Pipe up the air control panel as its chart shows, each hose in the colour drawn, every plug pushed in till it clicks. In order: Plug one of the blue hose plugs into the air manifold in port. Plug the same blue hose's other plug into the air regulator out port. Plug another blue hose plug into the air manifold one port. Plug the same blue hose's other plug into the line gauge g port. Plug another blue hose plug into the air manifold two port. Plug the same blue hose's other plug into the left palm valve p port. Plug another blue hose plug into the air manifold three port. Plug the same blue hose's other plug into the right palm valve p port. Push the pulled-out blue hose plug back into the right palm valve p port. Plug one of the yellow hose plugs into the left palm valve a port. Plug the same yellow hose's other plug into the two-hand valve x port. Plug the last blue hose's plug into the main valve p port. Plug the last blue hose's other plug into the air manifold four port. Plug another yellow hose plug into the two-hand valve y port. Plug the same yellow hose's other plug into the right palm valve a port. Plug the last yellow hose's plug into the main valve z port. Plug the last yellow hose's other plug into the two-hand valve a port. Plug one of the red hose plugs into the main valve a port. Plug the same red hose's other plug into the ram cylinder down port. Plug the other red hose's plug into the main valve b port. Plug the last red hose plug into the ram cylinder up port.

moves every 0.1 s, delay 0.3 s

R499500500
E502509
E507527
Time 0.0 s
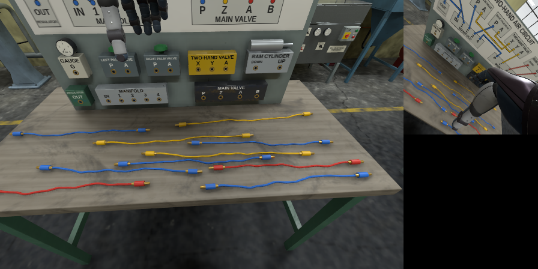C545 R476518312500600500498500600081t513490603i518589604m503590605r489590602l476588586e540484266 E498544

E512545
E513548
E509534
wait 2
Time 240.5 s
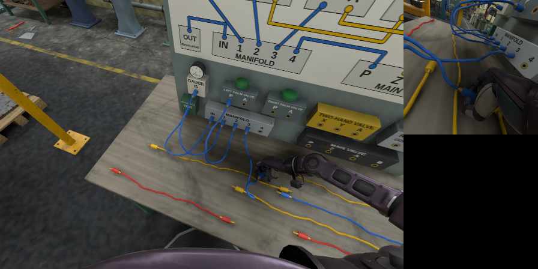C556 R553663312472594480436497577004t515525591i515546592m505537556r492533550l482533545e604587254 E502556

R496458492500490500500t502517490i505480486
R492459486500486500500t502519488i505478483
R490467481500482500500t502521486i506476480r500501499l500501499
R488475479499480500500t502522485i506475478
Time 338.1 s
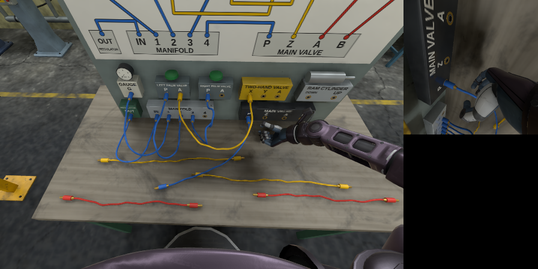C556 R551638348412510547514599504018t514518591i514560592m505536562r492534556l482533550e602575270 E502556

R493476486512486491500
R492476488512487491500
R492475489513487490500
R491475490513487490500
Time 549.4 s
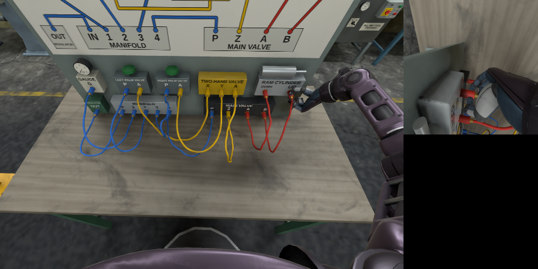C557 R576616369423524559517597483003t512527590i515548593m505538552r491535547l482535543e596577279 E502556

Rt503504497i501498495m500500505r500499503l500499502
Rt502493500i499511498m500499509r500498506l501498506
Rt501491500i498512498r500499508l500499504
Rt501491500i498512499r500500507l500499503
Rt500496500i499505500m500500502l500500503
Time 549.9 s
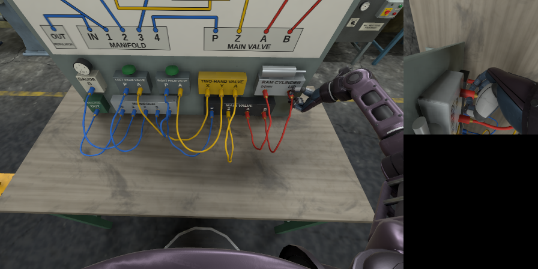C557 R576616369422524559517597483004t513527590i516550593m505537556r491535548l482534544e596577279 E502556

Ri500501500l500500503
R499499499t500501500i500498500
R508496493
R516492485
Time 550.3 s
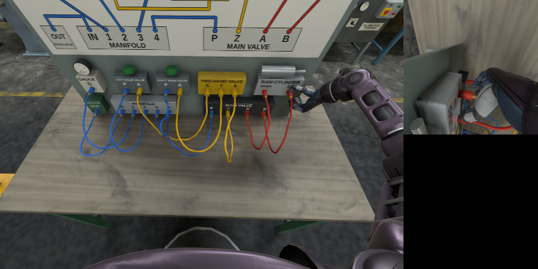C556 R576616369423524559517597483019t514517590i514562591m505536562r492534556l482533549e596577280 E502556

R517485474l500500499e521488474
R513480466r500500499
R509477459
R509477457
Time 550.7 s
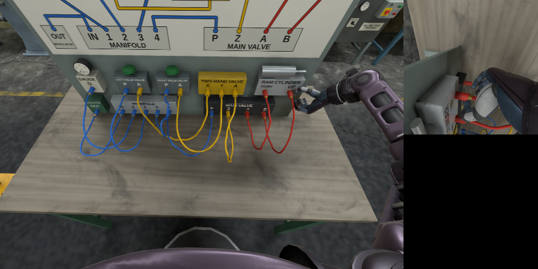C556 R580614365423524559517597483017t514518590i514560591m505536563r492534556l482533551e598576277 E502556

R511478456
R515480455
R518481455
R519483459
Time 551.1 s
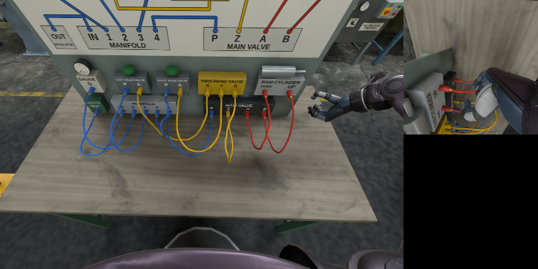C556 R585606350423524559517597483017t514519590i514560591m505536563r492534556l482533550e608569262 E502556

R513489473
R505495489
R500499499500499500500
hold
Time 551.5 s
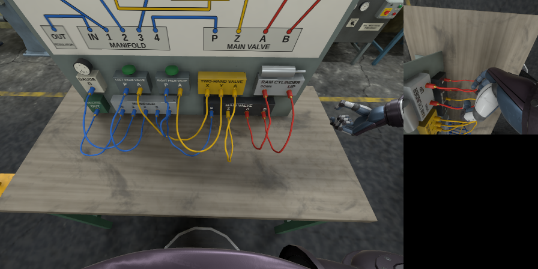C556 R592599333423524559517597483017t514519590i514560591m505536563r492534556l482533550e614557245 E502556

hold
hold
hold
hold
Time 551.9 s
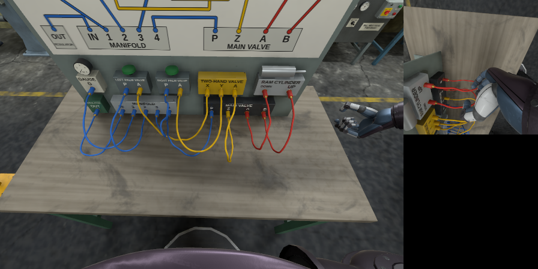C556 R593598332423524559517597483017t514519590i514560591m505536563r492534556l482533550e614555243 E502556

R499500500
hold
hold
hold
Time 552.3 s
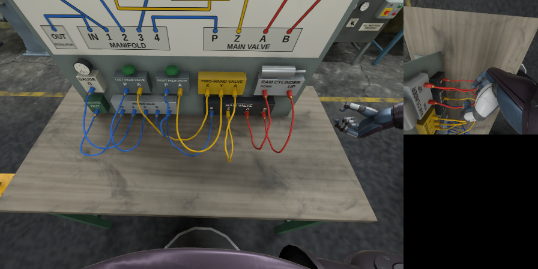C556 R593598332423524559517597483017t514519590i514560591m505536563r492534556l482533550e614555243 E502556

hold
hold
hold
hold
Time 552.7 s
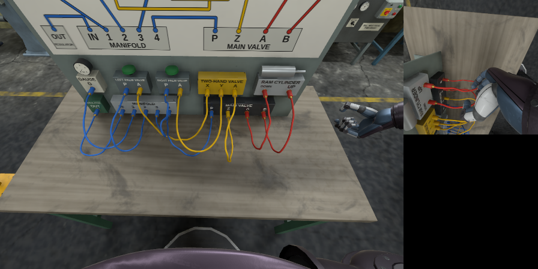C556 R593598332423524559517597483017t514519590i514560591m505536563r492534556l482533550e614555243 E502556

done
